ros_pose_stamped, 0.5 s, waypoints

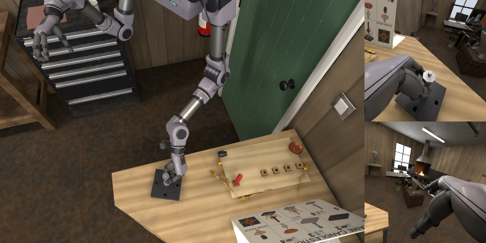R 503 -147 487, 22 52 -83, 88 26 40, 96, tips 15 -12 123, 26 105 124, 5 106 125, -16 106 122, -40 102 103. L 472 395 98, 64 -17 -75, -9 -98 15, 2, tips 14 -33 124, 21 -57 125, 5 -45 63, -12 -43 56, -28 -40 51. Base. Camera 633 677 1100, -35 -38 -85, -72 70 -1
right_pose: {position: {x: 0.5029, y: -0.1467, z: 0.4871}, orientation: {x: -0.537, y: -0.790, z: -0.290, w: 0.056}}
right_gripper: {position: 0.0960}
right_thumb: {thumb_x: 0.0150, thumb_y: -0.0121, thumb_z: 0.1231}
right_index: {index_x: 0.0259, index_y: 0.1054, index_z: 0.1244}
right_middle: {middle_x: 0.0050, middle_y: 0.1063, middle_z: 0.1253}
right_ring: {ring_x: -0.0161, ring_y: 0.1062, ring_z: 0.1217}
right_little: {little_x: -0.0397, little_y: 0.1020, little_z: 0.1032}
left_pose: {position: {x: 0.4721, y: 0.3951, z: 0.0984}, orientation: {x: 0.935, y: -0.014, z: 0.343, w: 0.088}}
left_gripper: {position: 0.0025}
left_thumb: {thumb_x: 0.0145, thumb_y: -0.0334, thumb_z: 0.1236}
left_index: {index_x: 0.0213, index_y: -0.0570, index_z: 0.1252}
left_middle: {middle_x: 0.0050, middle_y: -0.0447, middle_z: 0.0629}
left_ring: {ring_x: -0.0118, ring_y: -0.0429, ring_z: 0.0558}
left_little: {little_x: -0.0277, little_y: -0.0400, little_z: 0.0511}
base: {forward: 0.0000, left: 0.0000, turn_left: 0.000}

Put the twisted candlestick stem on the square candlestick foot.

right_pose: {position: {x: 0.5033, y: -0.1470, z: 0.4876}, orientation: {x: -0.537, y: -0.790, z: -0.290, w: 0.056}}
right_thumb: {thumb_x: 0.0150, thumb_y: -0.0120, thumb_z: 0.1231}
left_pose: {position: {x: 0.4738, y: 0.3946, z: 0.0880}, orientation: {x: 0.938, y: -0.013, z: 0.337, w: 0.087}}
left_gripper: {position: 0.0000}
left_thumb: {thumb_x: 0.0214, thumb_y: -0.0564, thumb_z: 0.1145}
left_index: {index_x: 0.0193, index_y: -0.0336, index_z: 0.1139}
left_middle: {middle_x: 0.0050, middle_y: -0.0445, middle_z: 0.0631}
left_ring: {ring_x: -0.0116, ring_y: -0.0429, ring_z: 0.0558}
left_little: {little_x: -0.0274, little_y: -0.0396, little_z: 0.0514}
base: {forward: -0.0001, left: -0.0001, turn_left: 0.000}
